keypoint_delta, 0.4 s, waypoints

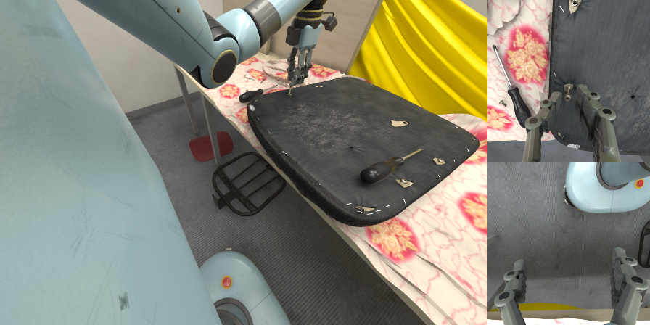R 253 361 -198, 0 100 0, -55 0 83, 104. L 163 245 540, 1 100 1, 44 0 -90, 22. Camera 1104, 0 78 62, 100 0 0

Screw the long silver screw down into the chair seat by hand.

R500500500 L500503499497501504501501496
